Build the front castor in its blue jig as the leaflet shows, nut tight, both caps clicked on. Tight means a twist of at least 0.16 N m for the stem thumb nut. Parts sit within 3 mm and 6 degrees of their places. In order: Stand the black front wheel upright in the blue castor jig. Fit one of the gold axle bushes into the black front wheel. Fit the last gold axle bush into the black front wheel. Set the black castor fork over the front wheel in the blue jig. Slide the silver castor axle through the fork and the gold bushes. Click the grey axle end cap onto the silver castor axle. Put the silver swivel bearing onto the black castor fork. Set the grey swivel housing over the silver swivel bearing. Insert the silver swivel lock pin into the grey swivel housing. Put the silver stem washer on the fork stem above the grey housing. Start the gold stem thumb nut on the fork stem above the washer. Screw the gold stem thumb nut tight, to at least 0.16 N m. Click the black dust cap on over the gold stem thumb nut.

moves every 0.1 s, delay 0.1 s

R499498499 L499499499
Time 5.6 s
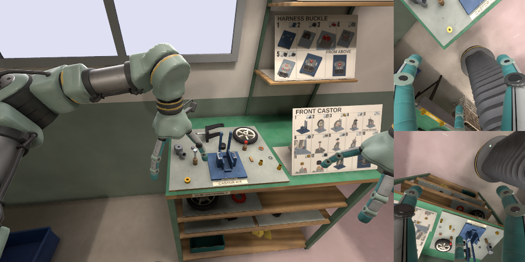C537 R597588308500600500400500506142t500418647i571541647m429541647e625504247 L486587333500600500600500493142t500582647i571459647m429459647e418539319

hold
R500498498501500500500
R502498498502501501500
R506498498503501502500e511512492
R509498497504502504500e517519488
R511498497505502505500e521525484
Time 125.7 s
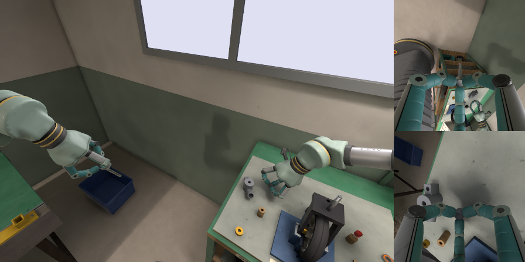C537 R573639348468593517574536442013t500485632i513507632m487508633e627554284 L430599334529592526477481595012t500514632i513493632m488493632e365569273

R508430494486513514500m505496496e508475485
R508429494486513514500
R508428494486514514500
R507428494486514514500
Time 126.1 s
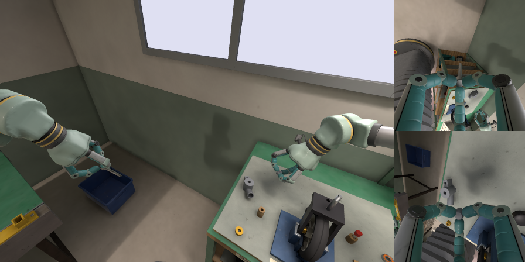C537 R575618346457590509559536428013t500485632i513507632m487507632e630546279 L430599335529592526477481595012t500514632i513493632m488493632e365568274

R508428493486514514500
R507430493486513514500
R508432493486512513500
R507441494487511512500
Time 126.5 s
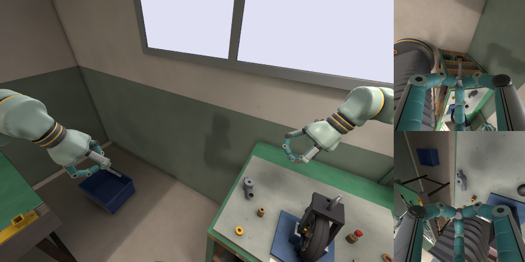C537 R577596344445584504543532415013t500485632i513507632m487507632e631541275 L430599335529592526477481595012t500514632i513493632m488493632e365568274

R505452495489509509500
R503468496
R501482498496503503500
hold
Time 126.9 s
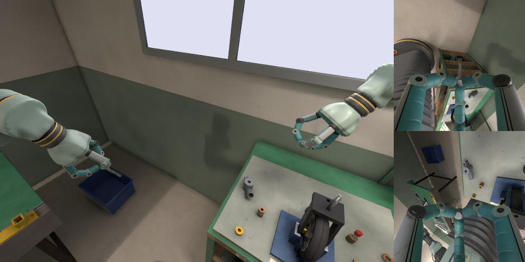C537 R578584343439579501533527410013t500485632i513507632m487507632e631537274 L430599335529592526477481595012t500514632i513493632m488493632e365568274

hold
hold
R500499498
hold
Lt500486489m513512489 B501504493
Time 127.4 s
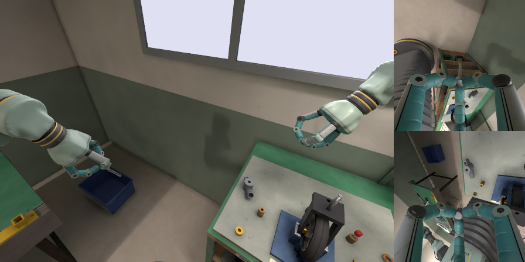C537 R578584343438579500533526409013t500485632i513507632m487507632e631537274 L430599335529592526477481595012t500514632i513493632m488493632e365568274

B503510481
B505518467
B507525454
B510531443
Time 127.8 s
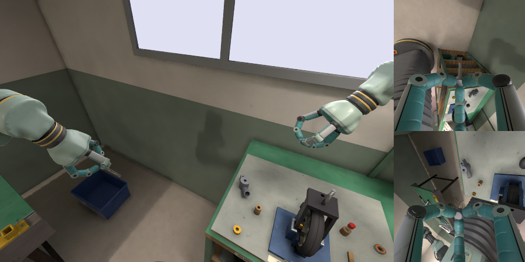C537 R578584344438579500533526409013t500485632i513507632m487507632e629537275 L429599335529592526477480595012t500514632i513494632m488494633e363568274

B512535434
B513539428
B513541423
B514541422
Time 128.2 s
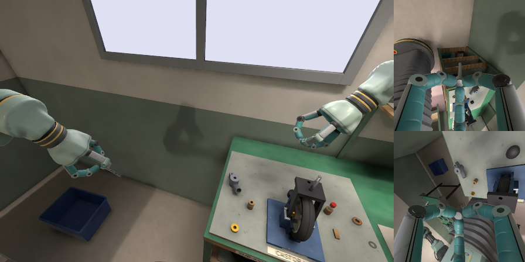C537 R578584344438579500533526409013t500485632i513507632m487507632e631537274 L430599335529592526477481595012t500514632i513494632m488494633e365568274

B514540423
B513538428
B511535434
B510530444
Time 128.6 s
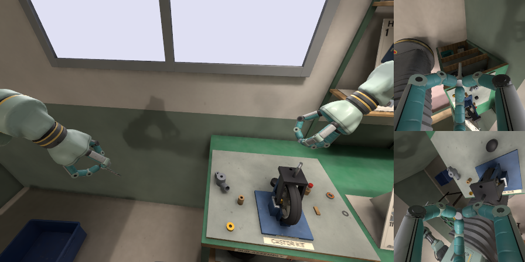C537 R579584343438579501533526409013t500485632i513507632m487507632e631537274 L430599335529592526477481595012t500514632i513494632m488494633e365568274

B508524455
B505517468
B502510481
hold
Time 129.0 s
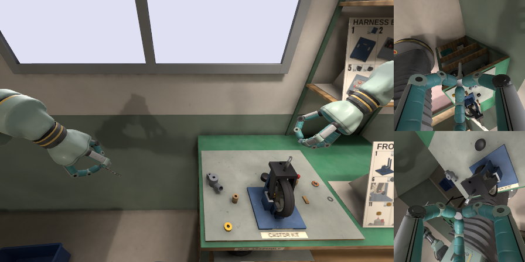C537 R579584343438579501533526409013t500485632i513507632m487507632e632537273 L430599334529592526477481595012t500514632i513494632m488494633e366568273

hold
hold
hold
hold
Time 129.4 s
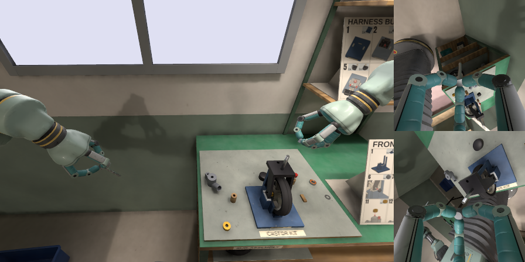C537 R578584343438579501533526409013t500485632i513507632m487507632e630537274 L430599335529592526477481595012t500514632i513494632m488494633e364568274

hold
hold
hold
hold
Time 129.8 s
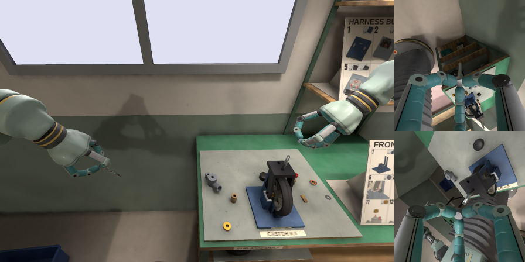C537 R578584343438579500533526409013t500485632i513507632m487507632e631537274 L430599335529592526477481595012t500514632i513494632m488494633e365568274

hold
Lt500487490i488511490m512512489
hold
hold
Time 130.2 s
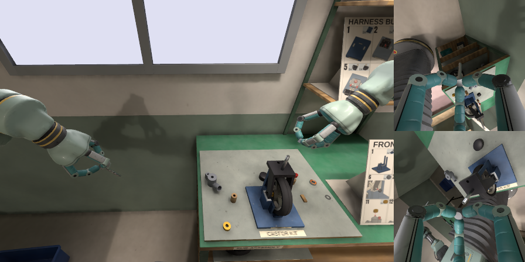C537 R578584343438579501533526409013t500485632i513507632m487507632e631537274 L430599335529592526477481595012t500514632i513494633m487495633e365568274

R502507496495507506500 L513503499496493493500
R505516494489513512500 L527507498491485486500
R510528490481521519500m505495496 L543512498485477478500
R513538488476525524500 L554515498482471474500
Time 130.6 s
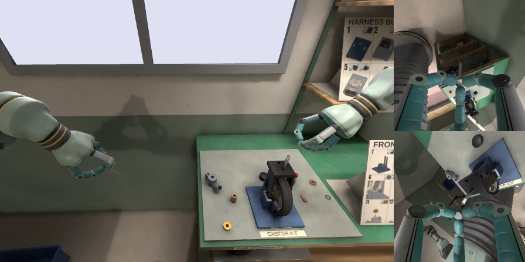C537 R579587342431573501521521404013t500485632i513507632m487507632e633542272 L436601334536590523464490593012t500514632i513494633m487495633e366572276

R516544487473528527500 L559517499479468471500m512510489
R516548485471529528500 L562518498477467470500
R516549484471529528500 L562518497474468470500
R515551483471529528500 L562519497471469470500
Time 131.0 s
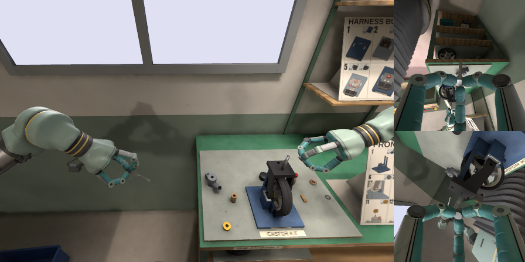C537 R583601338414551505490493401013t500485632i513507632m487507632e637555266 L455606334555581519438525574012t500514632i513494633m487495633e372584281

R514554484471529529500 L562519498469471470500
R513558484471528528500e504538487 L563520498467473471500
R511561487475523524500 L563520498465475472500
R506560490481517518500 L563519498464476472500
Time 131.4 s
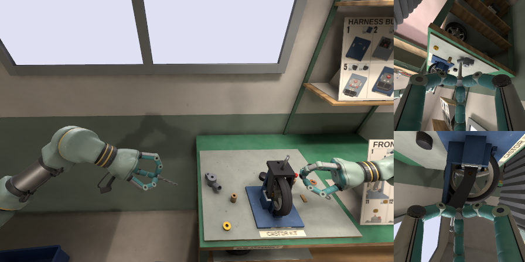C537 R587618334406527520470458414013t500485632i513507632m487507632e640567261 L475612334574566512435565539012t500514632i513494633m487495633e382602284

R498551494488511511500 L562520498462478472500
R491539496494506506500 L562520498462479473500
R490524498 L562520498460481473500
R492512498 L563519498459483474500
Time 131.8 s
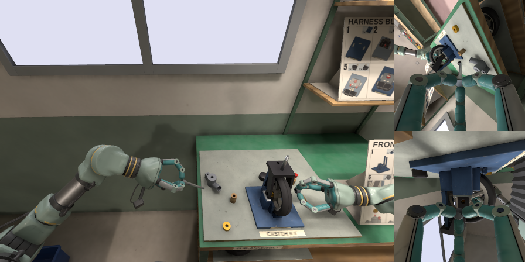C537 R586632333406520526467446422013t500485632i513507632m487507632e637575263 L494618333588547508453588494012t500514632i513494633m487495633e398620283

L563519498458486475500
L563520498457488476500
L563520498456491476500
Ri496497498 L563520498456494476500
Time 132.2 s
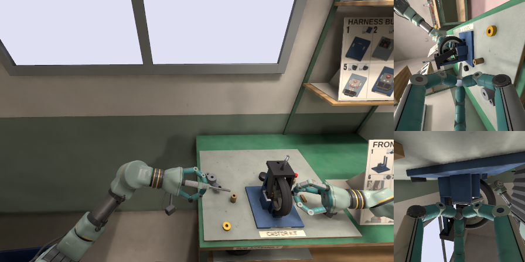C537 R585633333406520526467446423013t500485632i513507632m487507632e637576263 L514624333597525504480584449012t500514632i513494633m487495633e418635278

L560519498457496477500
L557519498460497479500t500488491i488510489m512509490
L547519497470498485500
L537518498481498490500t500488490
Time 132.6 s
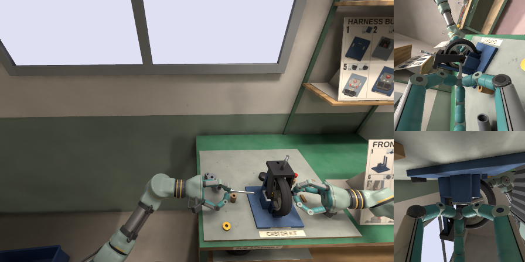C537 R585633333406520526467446423013t500485632i513507632m487506632e637576263 L532630333600504501499557418012t500514632i513494633m487495633e438642272

L523513498t500487490
L511507498496499498500
L504502499
hold
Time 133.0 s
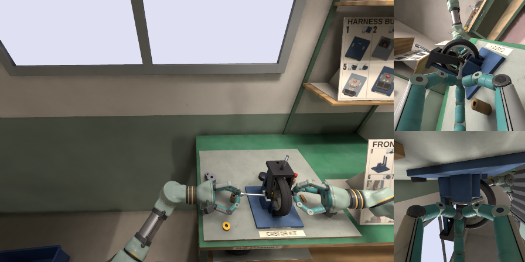C537 R585633333406520526467446423013t500485632i513507633m487506632e637576263 L538633332600500502502550413012t500514632i513494633m487495633e444644271

hold
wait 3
R498498499
R497498499
hold
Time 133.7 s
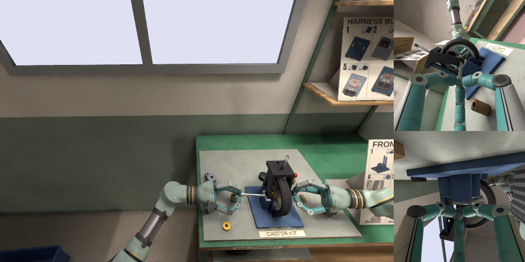C537 R585633333406520526467446423013t500484632i513507633m487506632e637576263 L538633332600500502502550413012t500514632i513494633m487495633e444644271

Li488511488m513509489
hold
hold
L500498499500498497500e508503495
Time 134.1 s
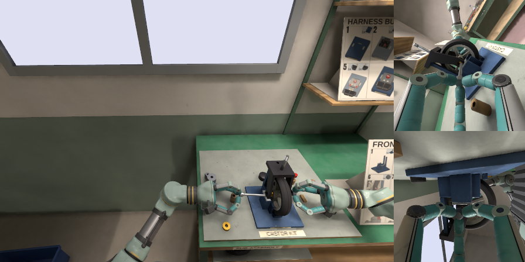C537 R584633333406520526467446423013t500484632i513507633m487506632e637576263 L538633332600500502502550413012t500514632i513494633m487495633e444644271

R499498499 L502497499500497495500e512505491
L505497498500497495500
L508497499
L511498499
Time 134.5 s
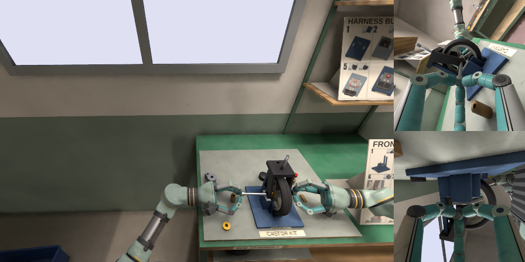C537 R584633333406520526467446422013t500484632i513507633m487506632e637576263 L540632332600496505506550413012t500514632i513494633m487495633e447645268

L511499499
L508498499
L505498499
L501498499
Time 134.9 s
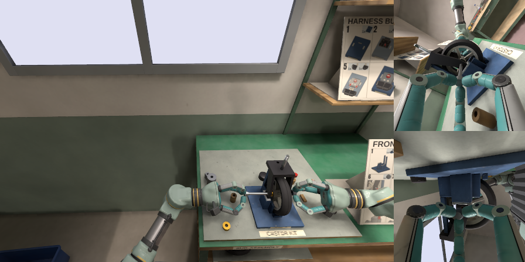C537 R584633333406520526467446423013t500484632i513507633m487506632e637576263 L543632333600496505507550413012t500514632i513494633m487495633e450644268

Ri496497497m505497496
hold
hold
L508498499
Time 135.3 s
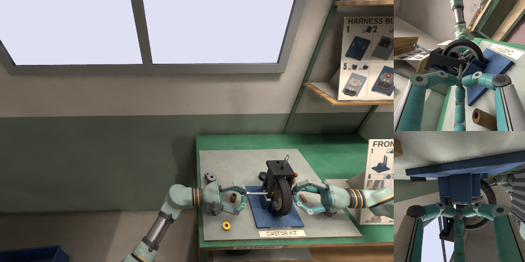C537 R584633333406520526467446422013t500485632i513506632m487507632e637576263 L543632333600496505507550413012t500514632i513494633m487495633e450644268

L516498499
L522498499t500488491i487511487m513508489
L522498499
L520499499
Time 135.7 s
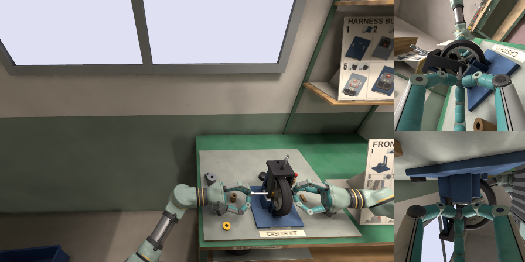C537 R584633333406520526467446423013t500485632i513506632m487507632e637576263 L548632333600495505507550413012t500514632i513494633m488495632e454644269

L518499499
L517498499
L516498499
L515498499
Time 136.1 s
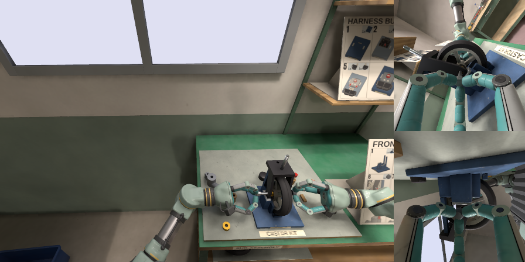C537 R584633333406520526467446423013t500485632i513506632m487507632e637576263 L554632333600496505507550413012t500514632i513494633m488495632e458643270

L513498499
L512498499e506496507
L510498499t500487491i486511486e503495508
L507498499e501496507
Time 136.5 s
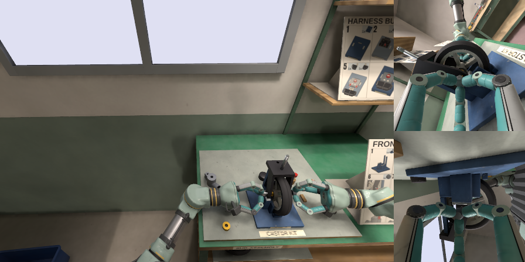C537 R584633333406520526467446423013t500485632i513506632m487507632e637576263 L558632333600496505507550413012t500514632i513494633m488495632e460642271

hold
hold
L500498499
hold
hold
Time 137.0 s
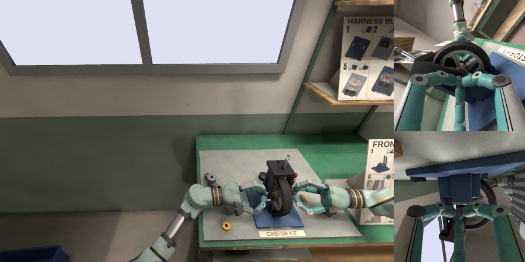C537 R584633333406520526467446423013t500485632i513506632m487507632e637576263 L559633333600496505507550413012t500514632i513494633m488495632e460642272

R497498499494500501500
R496498499488500502500
R494498499484500502500
R493498499484500501500i496497496m504496497
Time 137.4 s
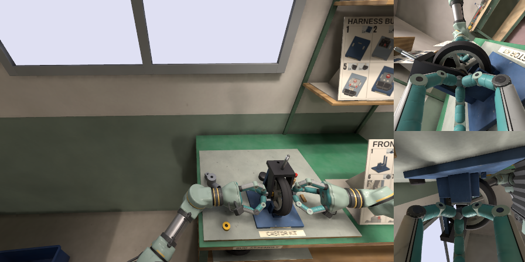C537 R584633333405521524468439428013t500485632i513506632m487507632e636575264 L559633333600496505507550413012t500514632i513494633m488495632e460642272

R493498499488500500500
R493498499492500500500
R493498498 L500498499
R493498498 L501498499
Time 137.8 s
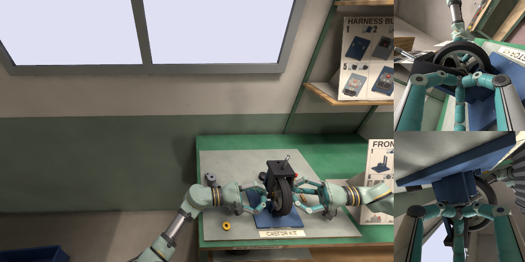C537 R582633333405523522468431435013t500484632i513506632m487506632e636574265 L559633333600496505507550413012t500514632i513494633m488495632e460642272

R493498499499500500500
R493498499 L502498499
R493498499 L502498499
R493498498 L503498499
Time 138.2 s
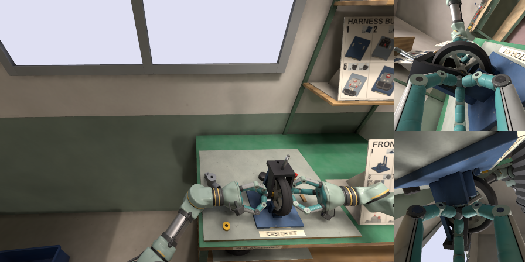C537 R580633333405523522468430436013t500484632i513506632m487506632e636574265 L560633333600496505507550413012t500514632i513494633m488495632e460642272

R492498498
R492498499 L504498498i485511485
R492498499 Lt500488491m514508489
Rt500504499i496499499
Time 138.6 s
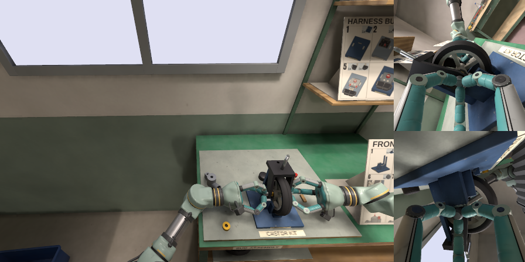C537 R580633333405523522468430436014t500484632i513505631m487506632e636574265 L560633333600496505507550413012t500514632i513494633m487495632e460642272

Li485512485
hold
hold
R494498499t500502499i498499499m502499499 L502497498500500500500t500493496i492506493m507504495
R495498499t500499500i500499500m501500500 L501497498t500499500i499500500m501500500
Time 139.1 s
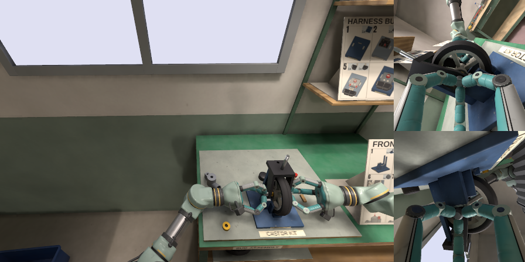C537 R580633333405523522468430436014t500484632i513506631m487506632e636574265 L560633333600496505507550413012t500514632i513494632m487495632e460642272

R496498499t500498500i501501500m499501500 L500498498t500502500i501499500m499499500
R498499499t500497500i503502500m497502500 L499498498t500503500i503499500m498499500
R499499499500500500500t500496500i504502500m496502500 L498498498t500505500i504498500m496498500
R501499499t500492501i508505501m492505501 L496498499t500507501i506496501m494496501
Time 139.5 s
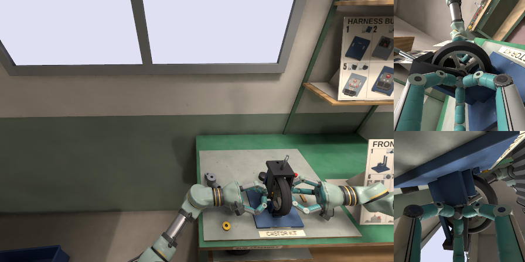C537 R580633333405523522468430436019t500480632i515507631m485507631e636574265 L560633333600496505507550413017t500517632i515493632m485494632e460642272

R503499499t500492501i510507502m490507501 L494499499t500505501m494495501
R504499499t500495501i511507502m491507501 L492498499i502497500m497496500
R508498498i508506501m496504500e499499502 L487494499m499498500
R513494498500500499500i501501501e500496502 L480487499501501500500
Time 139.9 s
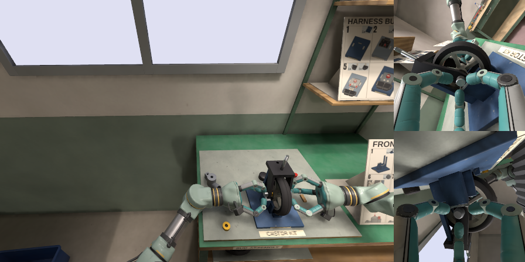C537 R581633333405523522468430436040t500473633i526514632m475514632e636574265 L558632333600496505507550413028t500522633i519490633m481489632e459642272

R518483499501499496500i498499500m501500500e503488498 L468478500504502504500
R522473502503497491500e504479497 L458470501509505508500
R521475508507493479500i498499500 L445469502515508515500
R520484514510490467500 L436473503521511521500
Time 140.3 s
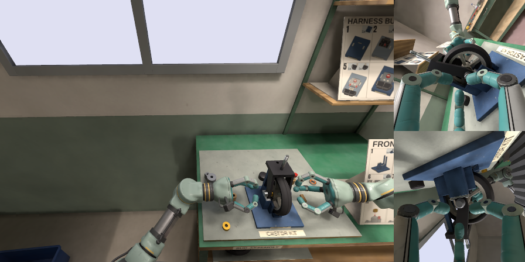C537 R587628334407530520464435433039t500473633i524514633m476514632e637569264 L547626333600502501500556417028t500522633i519489633m481489632e448641277

R518496520512486458500 L430478505524513525500
R519503523513485454500 L428481505526514526500
R523507524513483453500e489472523 L428482506526514527500
R530510524513481453500e487478525 L428482505527514527500
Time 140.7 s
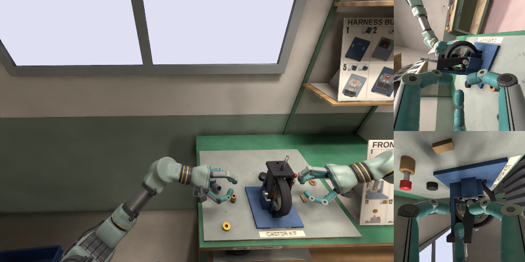C537 R594630340426566513452463420038t500473633i523513633m476514632e636559268 L527621334595529492473572436028t500522633i519489633m481489632e426629290

R539514526510478453500e481483532 L428481504527514527500
R547519528507476454500e475489539 L427481504527514527500
R551523532503475455500e467497550 L427481503526514528500
R551527533500475457500e462507553 L427483504526514528500
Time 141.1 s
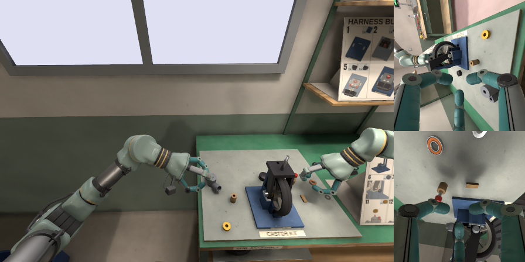C537 R608636348463592507463492408038t500473633i523513633m476514632e631554278 L505616336582557492444575464028t500522633i519489633m481489632e407611299

R544525531498477463500 L428482504526514528500
R535522525497481470500 L428483504527514528500
R523514516498487480500 L429482503527514528500
L429482502527514527500
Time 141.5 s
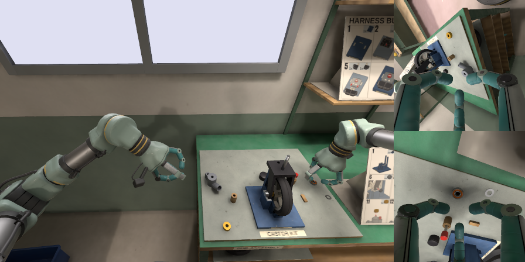C537 R622643356495600500482499402038t500473633i523513633m476514632e621556290 L482611338561579502421561494028t500522633i519489633m481489632e393591300

L430483501526514527500
L433484501525514526500
L441486501522512523500
L452489501518509519500
